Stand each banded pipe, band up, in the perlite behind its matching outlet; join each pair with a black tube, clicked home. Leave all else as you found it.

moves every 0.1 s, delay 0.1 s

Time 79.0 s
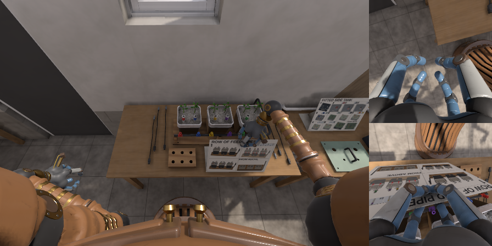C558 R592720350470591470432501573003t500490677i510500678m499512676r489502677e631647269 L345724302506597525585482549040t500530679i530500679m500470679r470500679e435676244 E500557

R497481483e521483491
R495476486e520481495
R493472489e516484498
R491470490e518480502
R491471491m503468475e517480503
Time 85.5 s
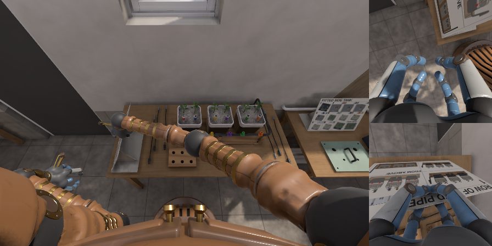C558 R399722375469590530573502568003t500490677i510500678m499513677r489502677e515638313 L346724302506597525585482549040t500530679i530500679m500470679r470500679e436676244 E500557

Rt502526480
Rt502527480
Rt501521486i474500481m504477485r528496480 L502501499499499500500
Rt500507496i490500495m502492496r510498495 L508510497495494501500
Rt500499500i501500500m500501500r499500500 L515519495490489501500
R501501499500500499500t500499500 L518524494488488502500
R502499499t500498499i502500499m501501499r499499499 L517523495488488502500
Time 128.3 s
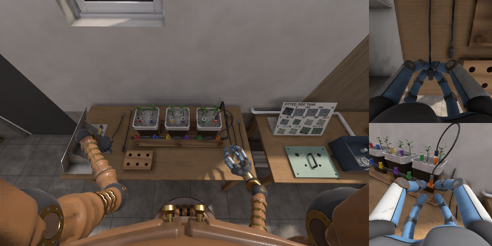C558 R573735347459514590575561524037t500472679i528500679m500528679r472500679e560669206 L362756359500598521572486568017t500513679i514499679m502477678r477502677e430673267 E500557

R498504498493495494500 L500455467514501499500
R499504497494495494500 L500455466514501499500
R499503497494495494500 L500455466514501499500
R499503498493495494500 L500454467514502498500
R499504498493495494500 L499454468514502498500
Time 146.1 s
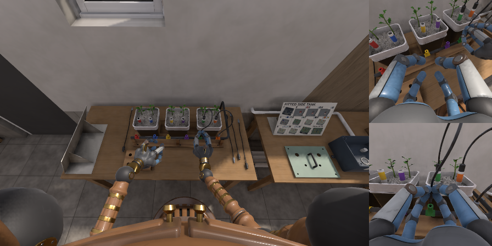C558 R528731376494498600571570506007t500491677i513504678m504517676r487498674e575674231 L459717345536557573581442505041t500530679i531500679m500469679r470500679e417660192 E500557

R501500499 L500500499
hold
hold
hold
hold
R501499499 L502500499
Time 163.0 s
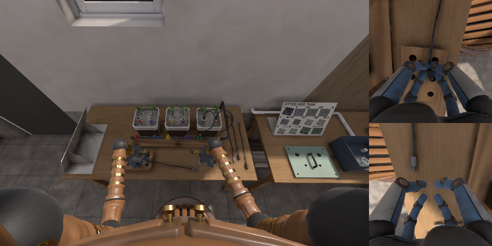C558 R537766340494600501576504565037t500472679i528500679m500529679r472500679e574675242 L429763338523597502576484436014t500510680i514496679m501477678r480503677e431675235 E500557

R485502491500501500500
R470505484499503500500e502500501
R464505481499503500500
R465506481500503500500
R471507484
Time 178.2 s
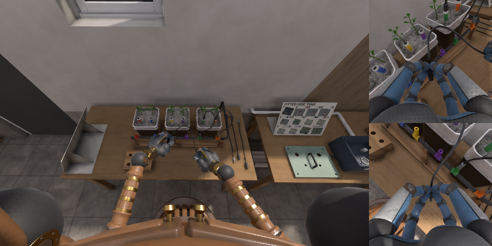C558 R524737341462569562592537515006t500489677i514502677m504515675r488497674e597664209 L478719362543554572589460478012t500509680i512496679m502478678r481503677e430670209 E500557

R509486510509508511500 L520478525513492487500
R510486511509508511500 L520479525513492487500
R511486512509508511500 L520480525513492487500t500489494m498512494
R510486512509508511500 L519481526513492486500
R510486512510508511500 L518486528512491486500
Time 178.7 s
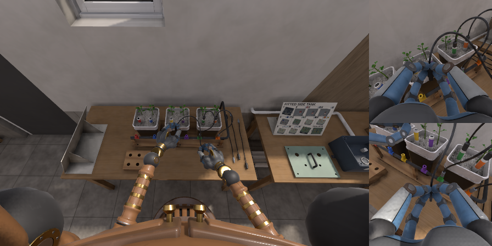C558 R530729348461549578584554508006t500490677i514502677m504515675r488497674e596662202 L489706377540525588580444479012t500509679i512496679m502478678r481503677e433672214 E500557

R509486511509507510500 L515492530511491487500
R509487510509507509500 L512500531510491488500
R507488509508507508500 L510507531509492490500e504505541
R505491507506505506500 L508511527506494493500
R503494504504503504500 L506511521504496496500
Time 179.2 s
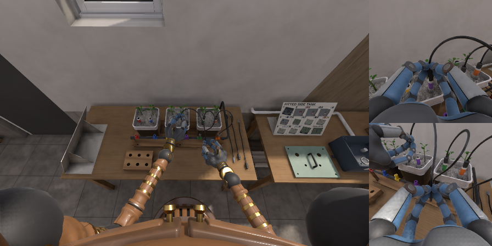C558 R534721354465530589574566507006t500490677i514502677m505515675r488497674e593662201 L496705394528500596569431479012t500509679i512496679m502477678r481503677e434675233 E500557

R501497501 L504509512502498498500
L501505506t500491494i488504493m498510495r507497496
R499499499501500500500 L499502501t500492496i490504495m498508497r505497498
hold
hold
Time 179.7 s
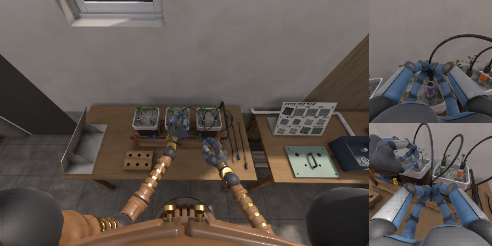C558 R535720355466526590573568508006t500490677i514502677m504515675r488497674e592662201 L497708399526497597568430479013t500509680i513496679m502477678r480503677e437676242 E500557

Li489504494m498509496
hold
hold
R499499499 L499499499
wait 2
L499500499
L499503499501500501500t500488493i484504491m498514493r511498494
L499506499503500503500t500485491i480504488m498518490r515498492
L500509499503500503500
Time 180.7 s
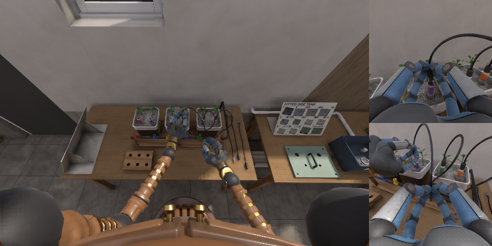C558 R535720355466526590573568508006t500490677i514502677m504515675r488497674e592663201 L497709399526497597569430479012t500509680i512496679m502477678r481503677e438676242 E500557

L500511498502500502500
R499499499 L500511498501500502500
L500511499501500501500
L500512499t500484490i479504487m498518490r513496492
L499515498t500482489i476504485m497520489r515496491
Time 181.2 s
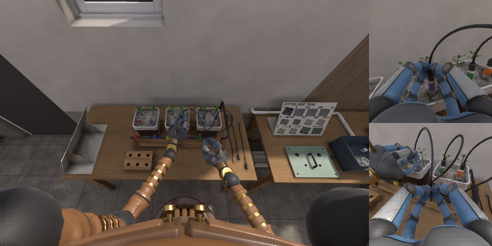C558 R535720355466526590573568508006t500490677i514502677m504515675r488497674e592663201 L497713399526493596571434476011t500509680i512496679m503479677r483504676e439676245 E500557

L499515497t500480487i474503483m496522488r517495489
R499500500 L499514497t500479486i473503482m496522487r518495489
L498514496t500478486
L497513495
L497513495
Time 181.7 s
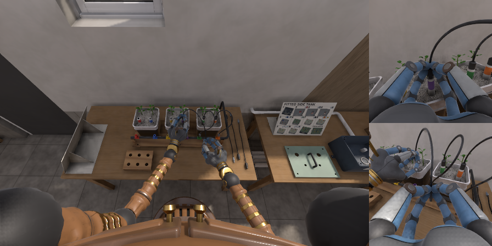C558 R535720356466526590573568508006t500490677i514502677m504515675r488497674e592663202 L498715400526491596571434475009t500511680i512498679m505482676r485506675e440676248 E500557

hold
L498511496
hold
Rt500522484i467498475m496471480r527503480
Rt500517489i474498483m496479487r520503487
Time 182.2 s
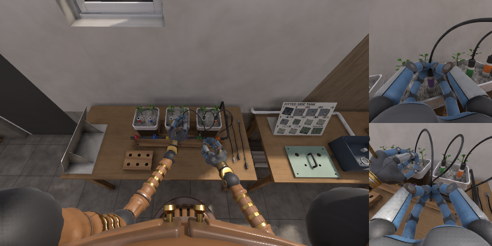C558 R535720356466526590573568508006t500490677i514502677m504515675r488497674e592663202 L497716398526492596571434476008t500510680i512498679m505483676r485506675e439676246 E500557

hold
hold
hold
L498506498t500479487i474502482m496519488r517496489
L498504498t500490492i485502489m496511493r509496494
L498503497t500507497i505502496m496497499r495496500
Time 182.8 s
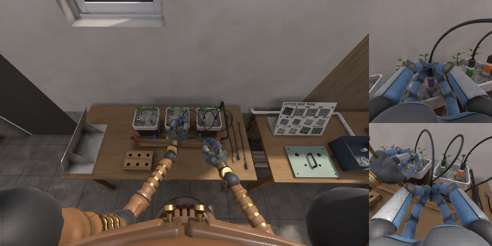C558 R535720356466526590573568508007t500489677i514502677m504515675r488497675e592663202 L497716398526492596571434476008t500510680i512498679m505483676r485506675e439676246 E500557

L498501494t500518499i517502500m496488503r486496504
L496498487t500519500i519502501m496486504r484496504
L493494479t500514501i516501503m496488504r487495504
R498499499 L491491470498501500500t500505500i507500501m498495501r495497501
R496499500 L488492464496501501500m499499500
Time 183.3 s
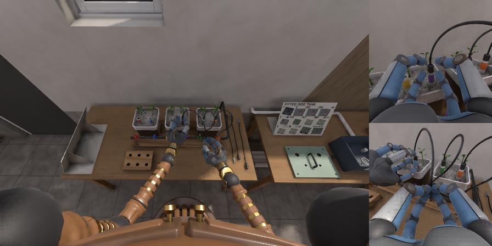C558 R535720355466526590573568508007t500489677i514502677m504515675r488497675e592663201 L495715391526495596571434477041t500531679i530500679m500470679r469501679e436676240 E500557

R489500503501500501500 L484494461492502502500r501500500
R480502506502498502500 L481496459489504501500i499500500
R471503508504495504500 L478497459487506500500
R465503510506493506500e508509531 L475498461486508500500t500499500
R462505513509494508500e495512533 L470500465487508501500
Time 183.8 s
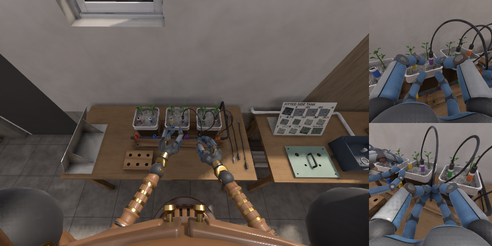C558 R525721359460520589569571515007t500489677i514502677m504515675r488497675e592665207 L486714370533514593571431485042t500531679i530500679m500469679r470500679e426671216 E500557

R462507516512498508500e478515534 L467502469487507502500
R464510522512504504500e463517532 L464503471486505505500
R470513528509510500500e454516531 L464503471485503507500
R480515528506510498500t500518488i472498481m496477485r522503485 L466503471485501508500
R490517523503507498500t500521486i469498477m496473482r525503482 L469503474485500508500
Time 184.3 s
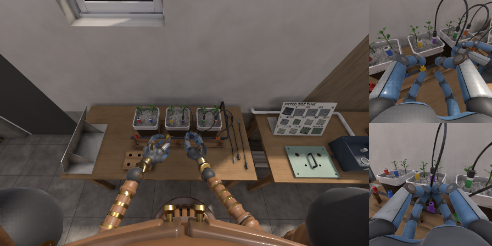C558 R507725371464499593564572525007t500489677i514502677m504515675r488497675e579673225 L468716352539542582576435497041t500530679i530500679m500469679r470500679e417663198 E500557

R496515514501504499500t500523483i465498473m496470478r528503478 L477503481488500506500
R499510505t500525482i464498472m496468477r530503477 L486502488493500504500
R501505500 L493501494496500502500
hold
hold
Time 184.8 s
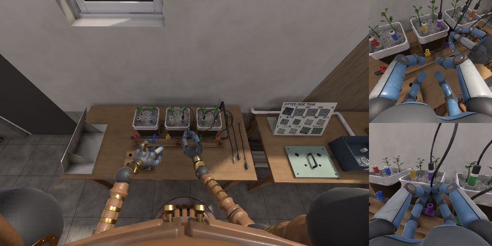C558 R505731376469498595567571524006t500490677i514503677m504515675r488497675e569675234 L459717344535557574581441507041t500530679i530500679m500469679r470500679e420660190 E500557

hold
L500500499
hold
hold
R501499499
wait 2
R501500499
hold
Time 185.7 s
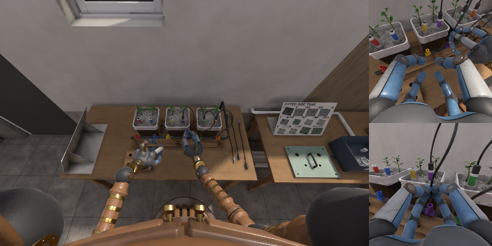C558 R505731377469498595567571523006t500490677i514503677m504515675r488497675e570675234 L459717345535557574581441507041t500530679i530500679m500469679r470500679e420660191 E500557

R500501499
R499504499
R499507499499500499500
R499510499
R500511499
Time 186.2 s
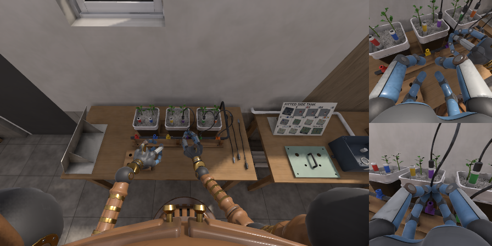C558 R505734377469499595567570523006t500490677i514503677m504515675r488497675e569675235 L459717345535557574581441507041t500530679i530500679m500469679r470500679e420660191 E500557

R500511499
R500511499
R500513499499500499500
R501512499
R502512498
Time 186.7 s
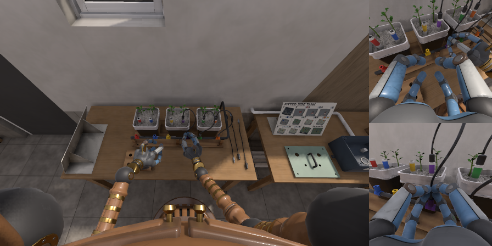C558 R504739377469498595568570523006t500489677i514502677m505514675r488497674e567676239 L459717345535557574581441507041t500530679i530500679m500469679r470500679e420660191 E500557

R502510498
R502509497
R502508496
R503508495
hold
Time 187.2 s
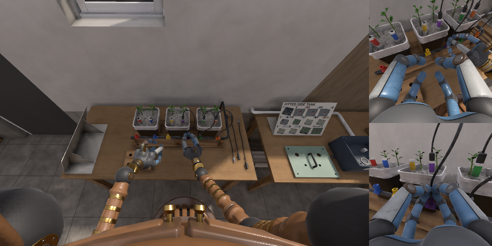C558 R504740377469498595567570524006t500489677i514502677m505514675r488496675e566676240 L459717345535557574581441507041t500530679i530500679m500469679r470500679e420660191 E500557

hold
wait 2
R502507496t500522484i468498475m496473480r526504480
R502505495t500506493i486498489m496489492r510504492
R503503495t500488500i508498499m496508501r489504502
R503501492t500484501i516499502m496516504r482504504
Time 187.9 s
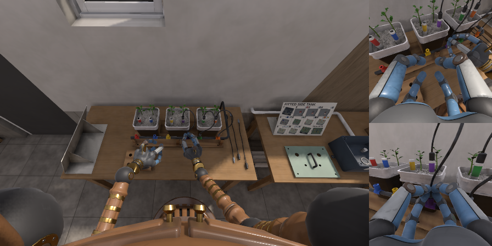C558 R505740376469499595568570523008t500487677i515501677m505514675r487496674e566676239 L459717345535557574581441507041t500530679i530500679m500469679r470500679e420660191 E500557

R505498485t500481502i518499502m495519505r480505505
R508493479t500489502i513500503m497513504r487502504
R513492472499500500500t500496501i504500501m499504501r496500501
R520492469497501500500
R531493470493502499500t500501500
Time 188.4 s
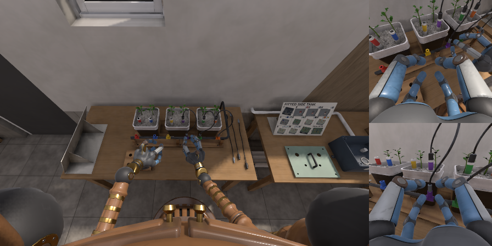C558 R509738366469502595568570521043t500469679i531500679m500531679r469500679e572674230 L459717345535557574581441507041t500530679i530500679m500469679r470500679e420660190 E500557

R540495472489502498500t500501500m500499500r501500500
R546496474487503497500r501500500
R548496475486504496500
R547495475485505495500
R547495475485505495500
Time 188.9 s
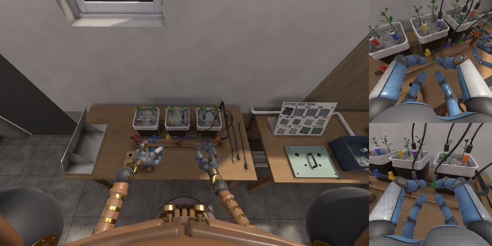C558 R532736352475526593573569500041t500470679i530500679m500530679r470500679e581667204 L459717345535557574581441507041t500530679i530500679m500469679r470500679e420660191 E500557

R547495475484505495500
R548496476483505495500e468486468
R548496477483506495500e468488477
R548497477482506495500e471492484
R549497477482506496500e477495491
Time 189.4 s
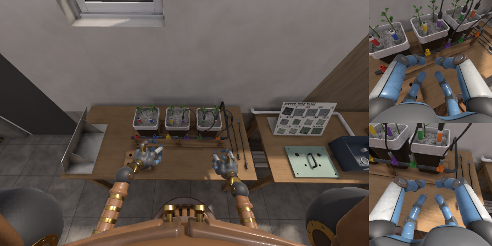C558 R559735338488555582578557473041t500470679i530500679m500530679r470500679e567658185 L459717345535557574581441507041t500530679i530500679m500469679r470500679e420660191 E500557

R549497476482506496500e485498497
R549497476482505497500
R549498477483505498500
R549498477483505499500
R548498476483504499500e514506510
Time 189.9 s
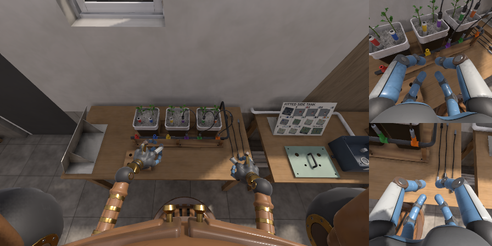C558 R585734324498579561577540450041t500470679i530500679m500530679r470500679e561657182 L459717345535557574581441507041t500530679i530500679m500469679r470500679e420660191 E500557

R548498476484504500500e520506510
R548498476486504501500e517508513
R549499476486503501500e513509516
R548499476487502501500e513509518
R548499476487502501500e513510520
